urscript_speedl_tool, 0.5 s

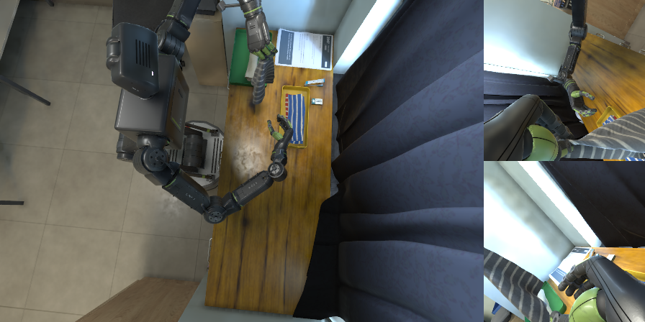R 134 950 363, -47 19 86, 88 1 48, 30, tips 15 24 125, 21 69 126, 4 69 125, -12 70 122, -28 73 110. L 82 755 530, 52 85 -7, 13 -1 99, 0, tips 13 -39 125, 19 -49 125, 5 -49 125, -13 -47 122, -28 -49 109. Base. Camera 1922, 0 98 20, 100 0 0

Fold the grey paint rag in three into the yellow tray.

speedl(in_tool([0.008, 0.028, 0.016, 0.13, 0.06, -0.02]), a=5) # right
rq_move(176) # right
set_thumb([0.000, 0.000, 0.000]) # right
set_index([0.000, 0.000, 0.000]) # right
set_middle([0.000, 0.000, 0.000]) # right
set_ring([0.000, 0.000, 0.000]) # right
set_little([0.000, 0.000, 0.000]) # right
speedl(in_tool([0.009, -0.020, -0.006, 0.34, 0.04, 0.52]), a=5) # left
rq_move(255) # left
set_thumb([0.000, 0.000, 0.000]) # left
set_index([0.000, 0.000, 0.000]) # left
set_middle([0.000, 0.000, 0.000]) # left
set_ring([0.000, 0.000, 0.000]) # left
set_little([0.000, 0.000, 0.000]) # left
set_base([0.000, 0.000, 0.000])
